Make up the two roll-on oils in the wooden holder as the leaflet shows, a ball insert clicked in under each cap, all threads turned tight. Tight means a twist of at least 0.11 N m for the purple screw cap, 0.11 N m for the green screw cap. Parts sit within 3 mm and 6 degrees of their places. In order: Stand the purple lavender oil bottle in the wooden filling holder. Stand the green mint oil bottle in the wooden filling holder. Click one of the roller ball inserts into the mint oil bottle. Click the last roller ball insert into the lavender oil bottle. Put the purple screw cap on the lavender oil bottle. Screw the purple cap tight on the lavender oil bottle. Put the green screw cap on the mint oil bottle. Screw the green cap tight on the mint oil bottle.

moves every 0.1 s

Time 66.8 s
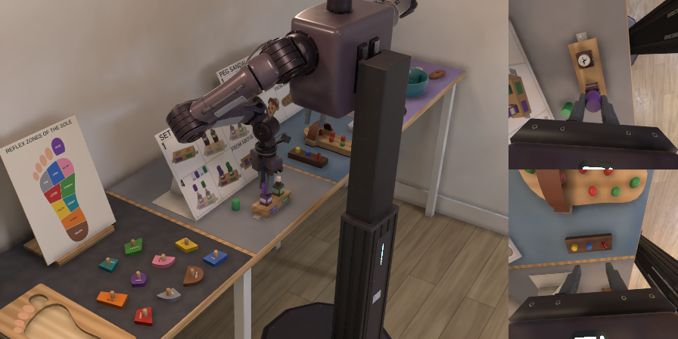C531 R546767781485597479582500443046e619663811 L502782696501600500562499421026e449699647

L501500498501500500495
hold
L500500499500500500495
L500500499500502500500
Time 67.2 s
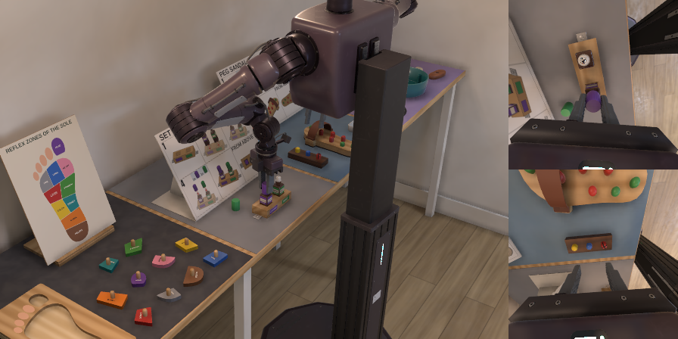C531 R546767781485597479582500443046e619663811 L503782696500600500562500421026e449699646

L501500499500511500500
L500501499500522500500
L500501499500535500500e495495508
L500501499500544500500
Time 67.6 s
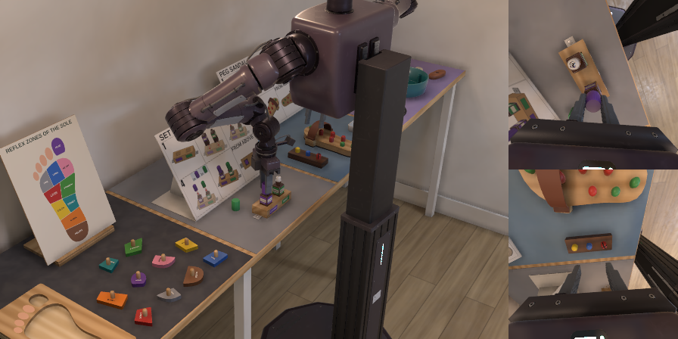C531 R546767781485597479582500443046e619663811 L503783696501600500533500406026e448698648

L501501498500548500500
L501501498500549500500
L501501498500550500500
L500501498500549500500
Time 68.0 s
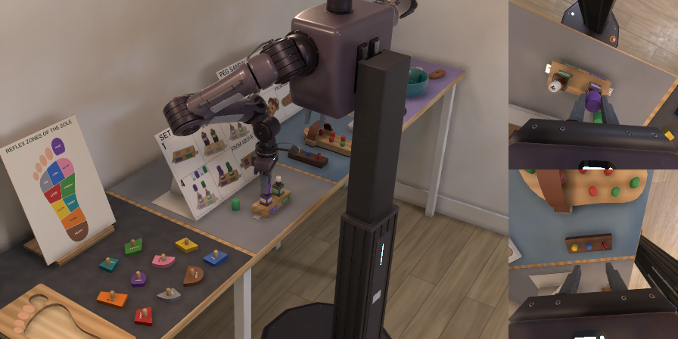C531 R546767781485597479582500443046e619664811 L503783696500600500460500408026e446696651

L500501498500549500500e495491508
L500501498500549500500
L500501498500549500500
L500501498500549500500
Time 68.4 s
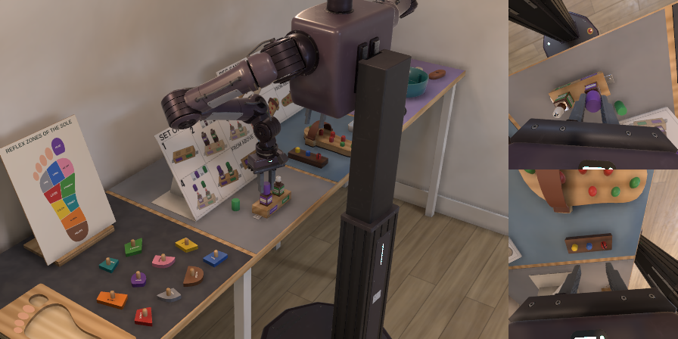C531 R546767781485597479582500443046e619663811 L503783696500600500408500460026e444692655

L500501498500549500500
L500501498500549500500e495490512
L500501498499549500500
L500501498499549500500
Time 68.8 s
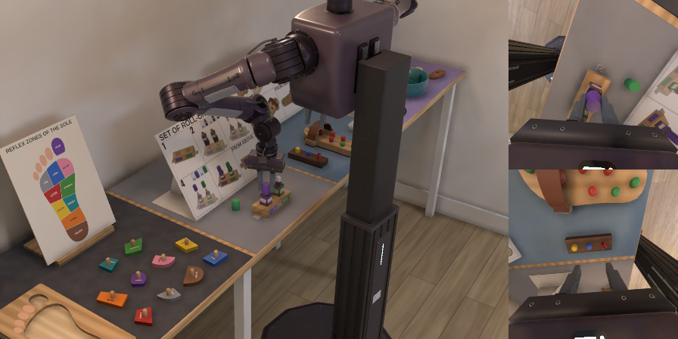C531 R546767781485597479582500443046e619664811 L503783697500600500406500534026e442689660

L500501498500549500500
L500501498500549500500
L500501498499549500500
L500501498499549500500
